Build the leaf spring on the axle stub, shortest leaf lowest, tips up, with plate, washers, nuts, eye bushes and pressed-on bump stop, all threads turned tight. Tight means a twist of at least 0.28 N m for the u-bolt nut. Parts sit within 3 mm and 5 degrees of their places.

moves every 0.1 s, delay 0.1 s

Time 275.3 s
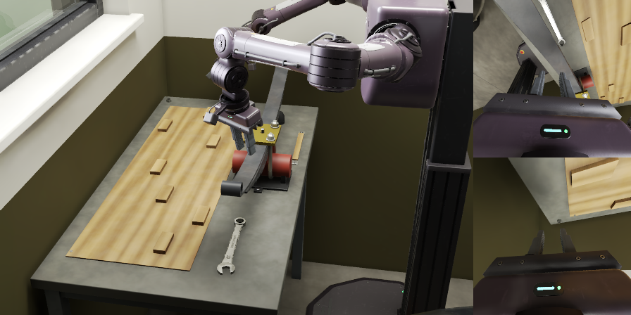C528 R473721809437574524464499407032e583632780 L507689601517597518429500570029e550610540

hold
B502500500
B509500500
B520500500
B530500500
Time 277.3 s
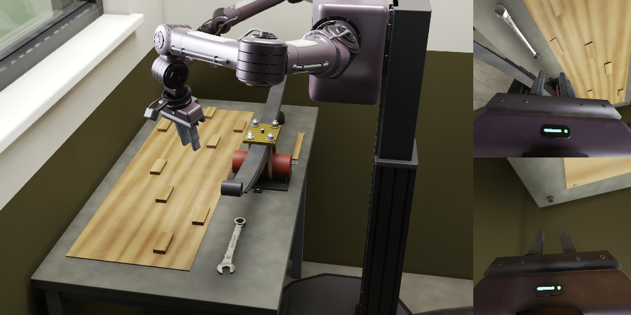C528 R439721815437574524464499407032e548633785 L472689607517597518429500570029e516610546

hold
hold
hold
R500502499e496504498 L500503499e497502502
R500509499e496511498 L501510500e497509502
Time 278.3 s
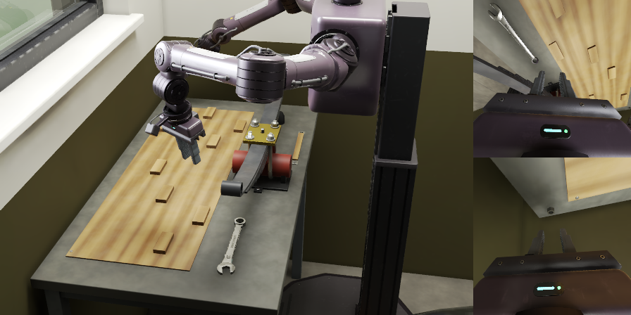C528 R439732815437574524464499407032e548641785 L472700607517597518429500570029e515619546

R501520500e497523499 L501520500e497521502
R500516499e498521499 L501516500e498520502
R501509499e499514500 L501510499e498514502
hold
hold
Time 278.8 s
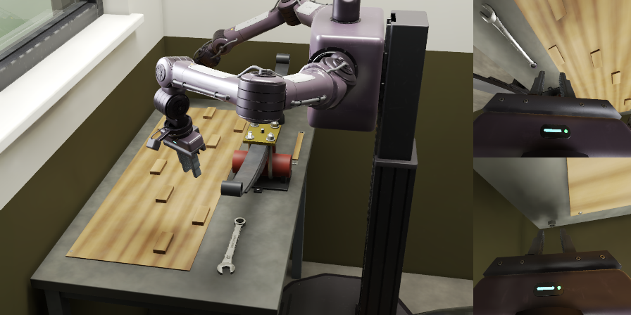C528 R439740815437574524464499407032e548652785 L472708607517597518429500570029e516630546

hold
hold
hold
R495506502 L493499501500493500500
R489513504 L485499502501486499500
R486516504 L476499503502480499500
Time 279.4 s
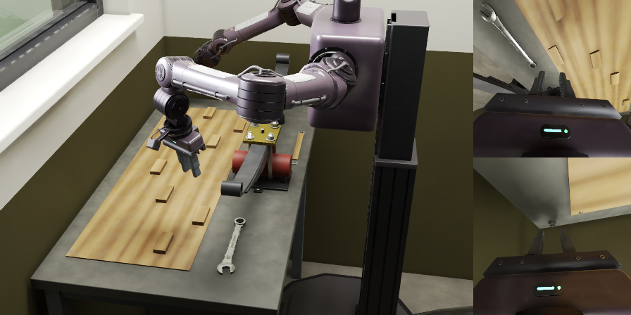C528 R438741815437574524464499407032e547652785 L471708607517597518426500567029e515630546

R487515504501500500500 L469499504502476499500
R491511503 L469499504502475499500
R495507502 L472499503502477500500
R498502501 L478498502502481500500
R500500500500500500468 L485498501501486500500
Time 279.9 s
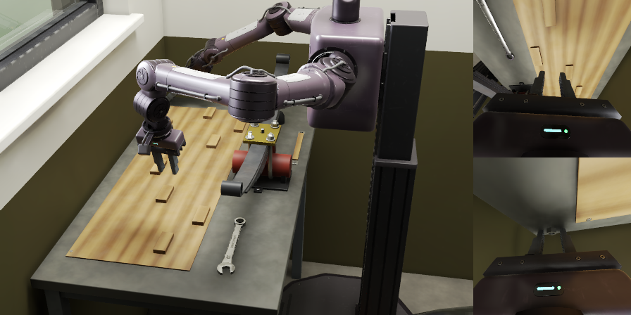C528 R431749817437574524464500407032e538659779 L456708609509596527405500531029e511631548

L492499501500493500500
hold
hold
hold
hold
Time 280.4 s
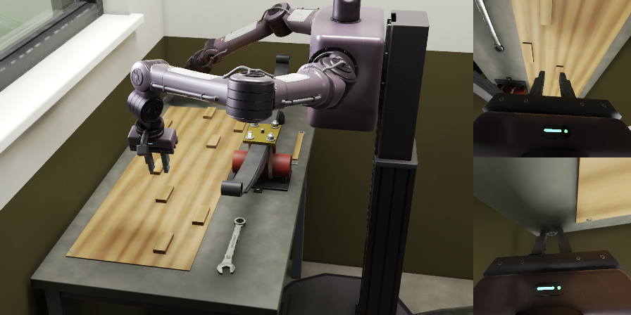C528 R431749817437574524464500407018e537659779 L451708609506596529402500518029e510631549

hold
hold
R504494499
R507487498
R510482496
R513482494
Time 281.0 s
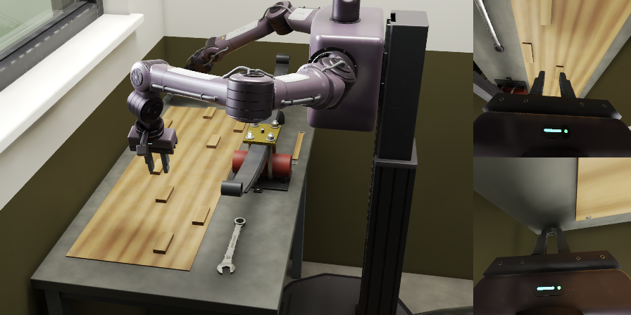C528 R432747817438574524464500407018e539657780 L451708609506596529402500518029e510631549

R512484494
R510488496
R506493498
R502497499
hold
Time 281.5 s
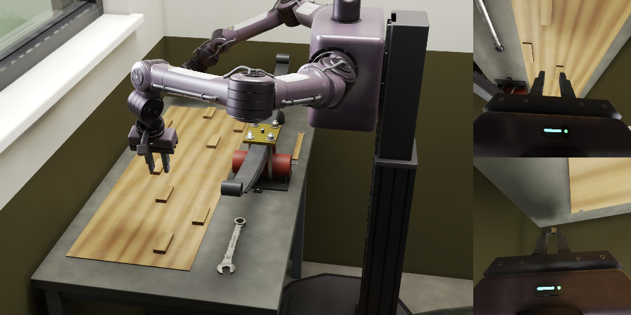C528 R438740815437574524464500407018e547652785 L451707609506596529402500518029e510631549

hold
Le499495502
R501494499e495494498 L501495500e499492502
R501486499e495486498 L501487500e498488502
R501478499e497482499 L501479500e498482502
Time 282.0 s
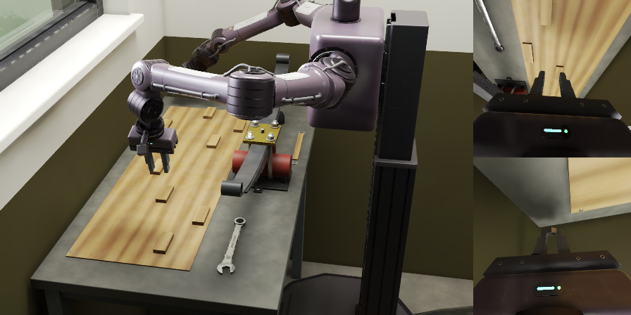C528 R437739815438574524464500407018e547651785 L451707609506596529402500518029e510629550

R502477500e498482499 L501477499e498480502
R502478500e497482499 L502478499e498481502
R501482499e496484498 L501482499e498482502
R500483499e496485498 L501484500e497483502
R501482499e496484498 L501483500e497482502
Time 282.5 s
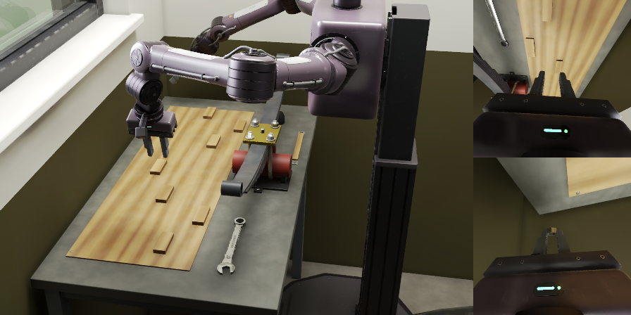C528 R438728815438574524464500407018e547641785 L451696609506596529402500518029e511620549

R501479499e496481498 L501481499e498480502
R501482499e495483498 L501483499e498482502
R501490499e494489497 L501490499e497486502
hold
hold
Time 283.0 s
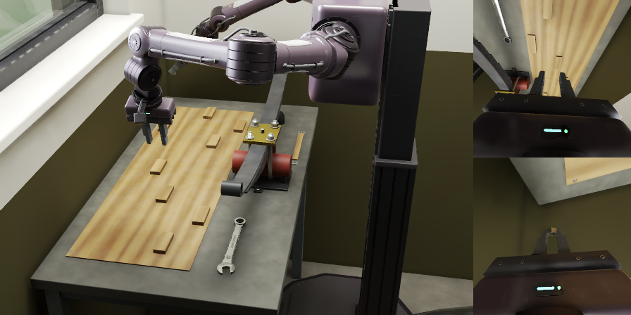C528 R437720815438574524464500407018e547632785 L451687609506596529402500518029e510610550

L501500500
hold
hold
B494500500
B481500500
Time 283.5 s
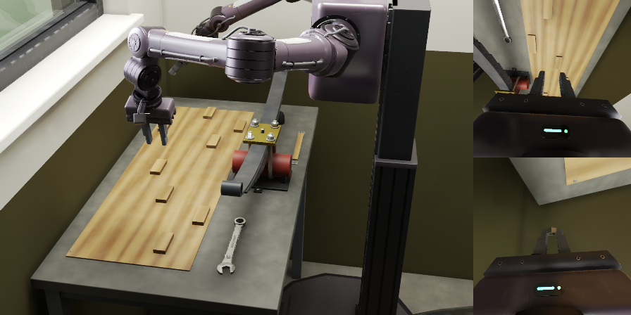C528 R437720815438574524464500407018e547632785 L451688609506596529402500518029e510610550

B465500499
B453500499
B447501499
B448501499
B455500499
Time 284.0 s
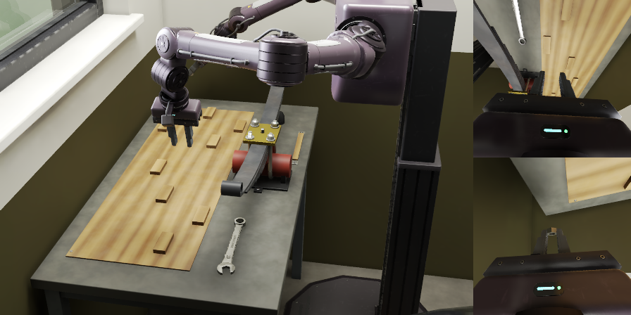C528 R457719812437574524464500407018e567631782 L471687606506596529402500519029e530610545

B469500499
B485500499
hold
hold
hold
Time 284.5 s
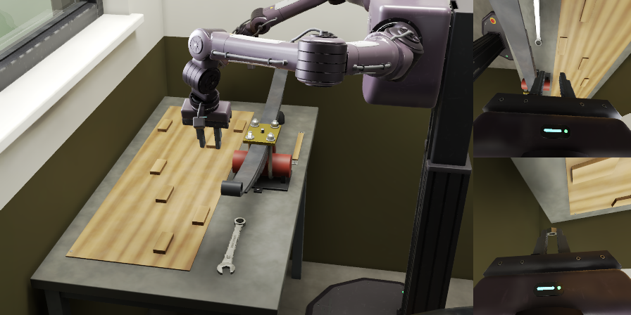C528 R472720810438574525463500407018e580632778 L484688604506596529402500519029e542610544

hold
hold
hold
hold
hold
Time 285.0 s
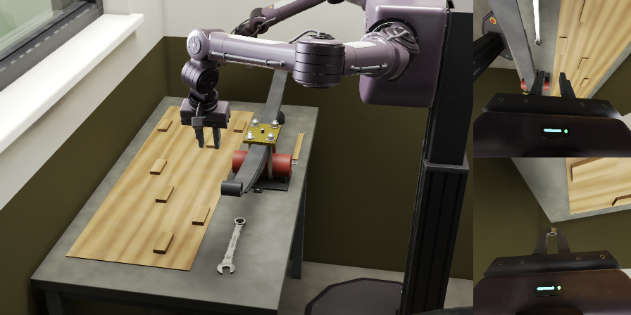C528 R472719810438574525463500407018e581632779 L484687603506596529402500519029e543610544

hold
R503496485500492500500 L510500498500507500500
R507493470500484500500 L521500497499514501500
R509490457500477500500 L530500495498520501500
R510489448500473500500 L535501494498524501500
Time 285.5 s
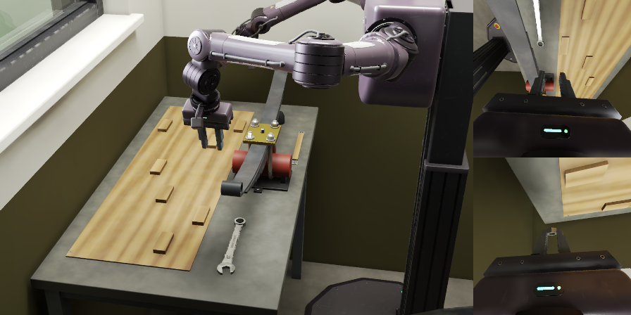C528 R472719804435574517474500403018e584631780 L488688603508596527404500529029e544610543

R510490444500471500500e512491503 L535502494499525501500
R510491444500470500500 L531502495499523501500
R510490444500469500500 L525501496499519501500
R512490444499469500500 L518500496499513500500
R513490444499470500500 L510500498499507500500
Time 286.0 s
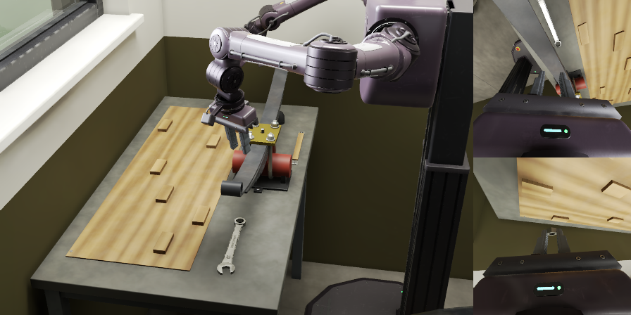C528 R478714774436574481529501404018e591627783 L505689601516597519425499566029e548611539

R513489444500470500500e489491496
R513490444500469500500
R514490445500470500500
R515490446500471499500e480497494
R515490446500471499500e475495491
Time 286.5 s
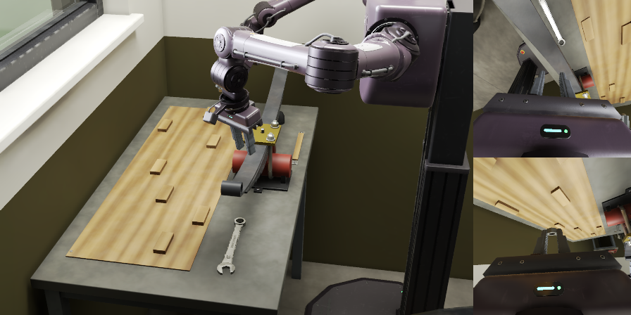C528 R486709744456574449576500435018e587623781 L507689601517597517429500571029e549611539

R515491446500471500500
R515491448500472500500
R516491448500473500500
R515491448500474500500
R515492449500475500500
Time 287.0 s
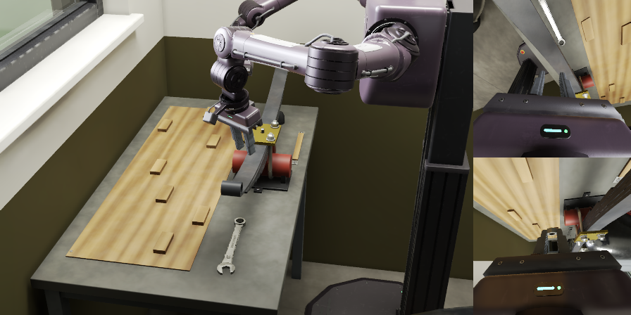C528 R495704715489574434599500484018e573619775 L507689601517597517429500571029e549611539

R516493450500477500500e467488473
R515494450500479500500
R515494449500482500500
R515496450500486500500
R514497450499490500500
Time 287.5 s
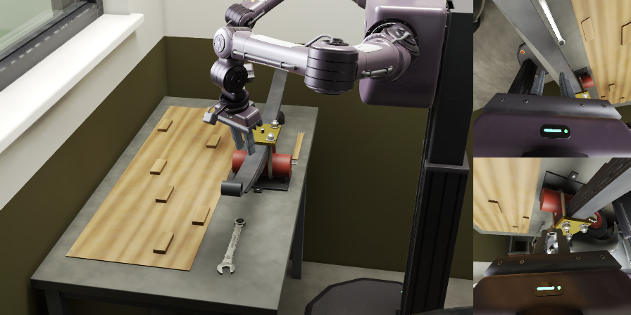C528 R503701687517575436597500526018e558614762 L507689601517597517429500571029e549611539

R513498452499493500500
R511499456500495500500
R509503468500496500500
R506507480
R503505491e495502493
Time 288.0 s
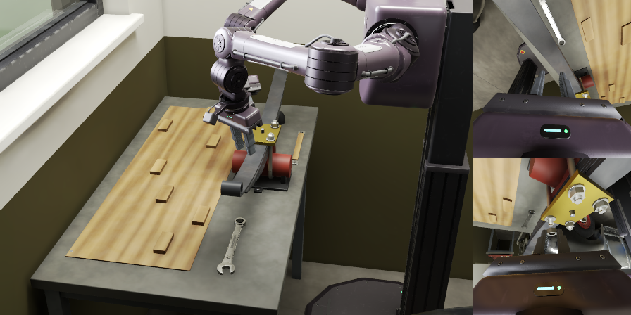C528 R509701663527575439592499539018e549616751 L507689600517597517429500571029e549611539

Le498496502
hold
hold
R502500501500499500500
hold
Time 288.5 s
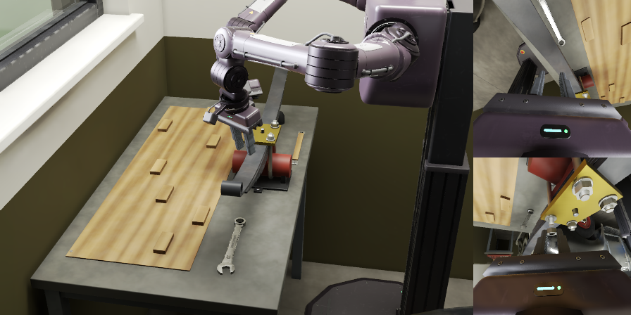C528 R510702661527574438592500539018e548616749 L507689601517597517429500571029e549610539

R501500501
R501503501
R501505501
R501505501
R501505501
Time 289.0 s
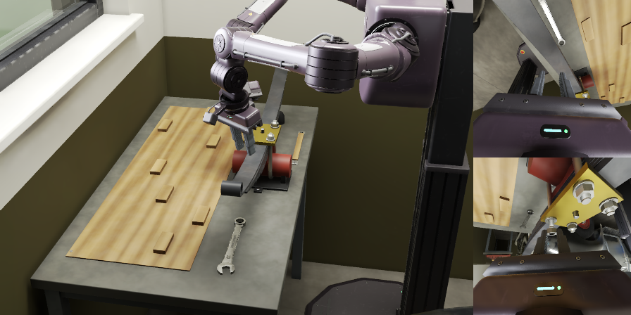C528 R510704661527574439592499540018e547616748 L507689601517597517429500571029e549610539

R501505501
R501506502
R501504501
hold
hold
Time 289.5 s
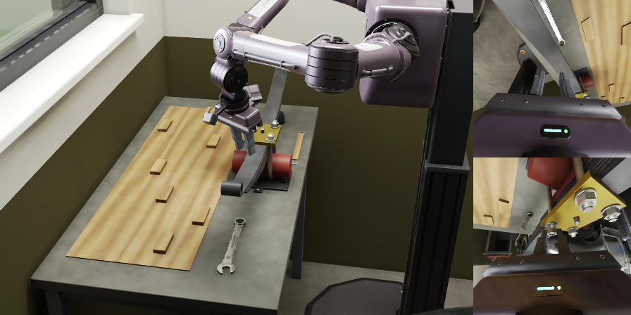C528 R510707661527574439592499540018e547618748 L507689600517597517429500571029e549610539

R500499502500500501511
hold
hold
hold
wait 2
R502499500500500500500
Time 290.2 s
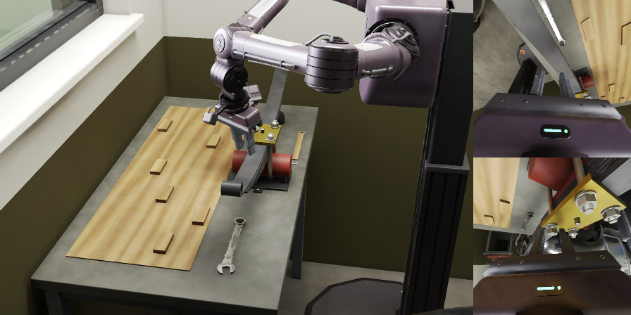C528 R509707661527574439592500540029e547618748 L507689601517597517429500571029e549610539

hold
hold
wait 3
R502500501
R502500502
hold
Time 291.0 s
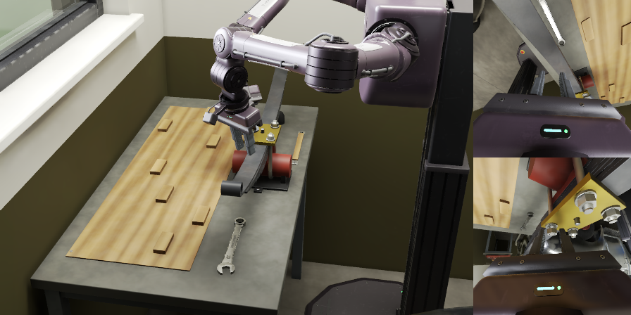C528 R510707661527574439592500540029e547618748 L507689601517597517429500571029e549610539

hold
hold
R502500501509481506500
R503501501517462512500
R501500499519455516500
R501501500517454518500
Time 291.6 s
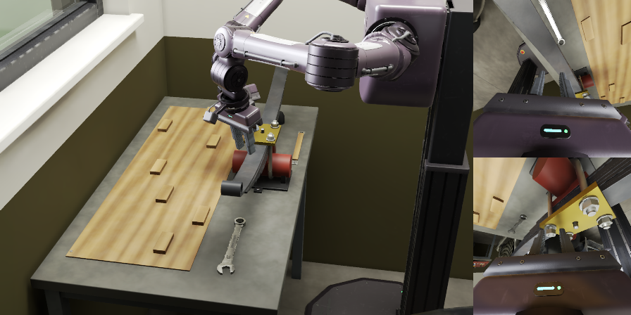C528 R510707662534583457577501564029e542610735 L507689601517597517429500571029e549610539

R501500503513454521500e501473447
R501500504508455523500e504483471
R500500504504455524500e507482486
R500500503501454523500e508483496
R500499501499454514500e505490499
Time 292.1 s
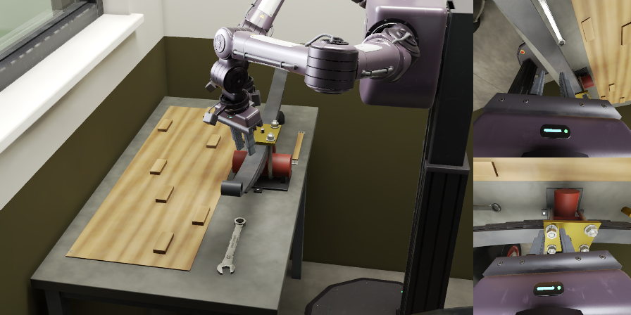C528 R510708662513599499501501600029e543594712 L507689601517597517429500571029e549610539

R500499499499454505500e501499500
R500500499500454501500e499501499
R502500500500454499500e499501499
R502499501500454499500e499502500
R502499502500455500500e500501499
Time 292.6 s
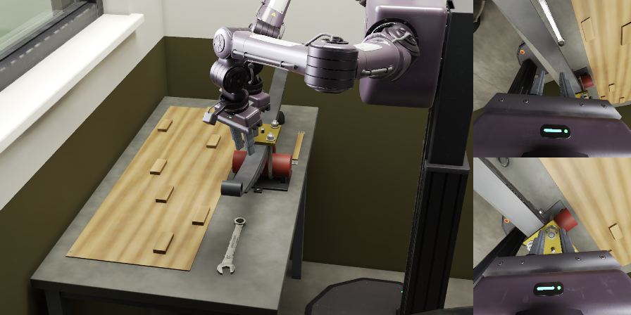C528 R509708662500600500423500564029e545591712 L507689600517597517429500571029e549610539

R502499501500455500500e499502499
R501500501500454500500
R501500501500454500500e500500497
R501499500500457500483e499502499
R501499500500473500500
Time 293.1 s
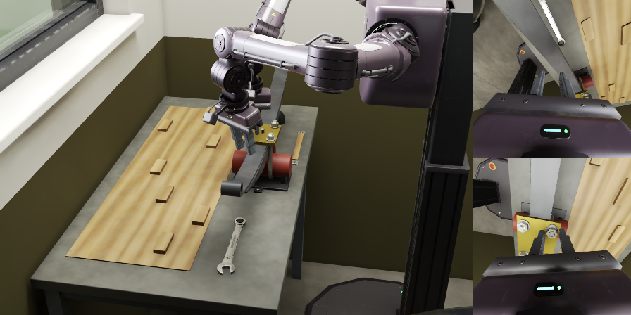C528 R509708662500600500401500483029e545591711 L507689601517597517429500571029e549610539

hold
hold
hold
hold
R502499501500504500500
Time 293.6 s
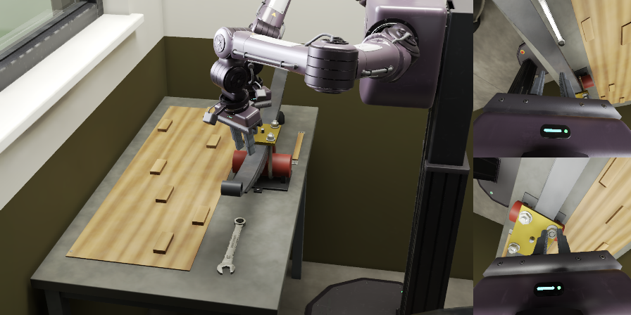C528 R509708662500600500408500460018e545591711 L507689601517597517429500571029e549610539

R502499501500523500500
R501499501499544500500
R501499501499554500500
R501499501500555500500
R501499501500556500500
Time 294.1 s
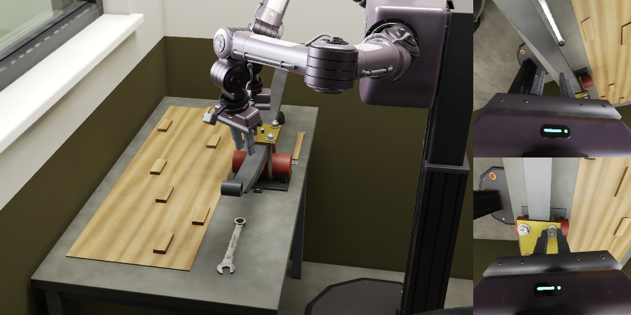C528 R510708662500600500401500514018e543595716 L507689601517597517429500571029e549610539

R500499501500556501500
R500499501500556501500
R500499501500556501500
R500499501500555501500e497513506
R499499502500555501500
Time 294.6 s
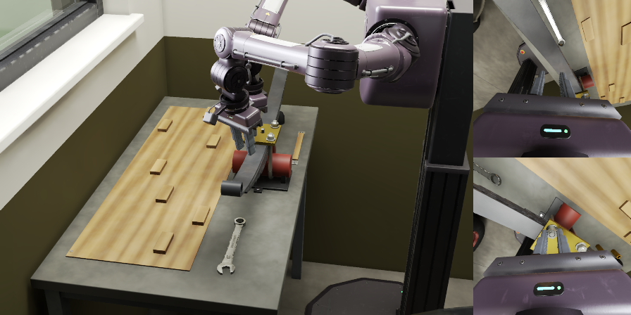C528 R510708662500600500464500593018e540605721 L507689600517597517429500571029e549610539

R499499502500556501500
R499499502500556501500
R499499503500556501500e499506501
R500499503500556501500e500500500
R500499503500556501500e500498498
